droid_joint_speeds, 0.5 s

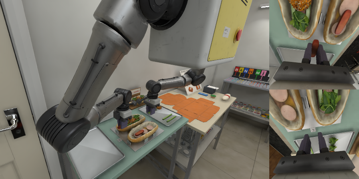R joints 18 34 -72 115 27 -87 -18, 263 -114 88, 1 1 -100, 100 0 1, 25. L joints 13 32 -66 113 25 -89 -24, 266 114 85, 0 0 -100, -100 1 0, 17. Torso joints 606. Camera -201 462 514, 69 -63 -35, -66 -75 4

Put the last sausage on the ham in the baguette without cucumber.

[-0.17, 0.54, 0.05, 0.17, 0.03, 0.37, -0.10, 0.77, -0.07, -0.45, -0.20, -0.14, -0.28, -0.19, 0.23, 0.84, 0.000]
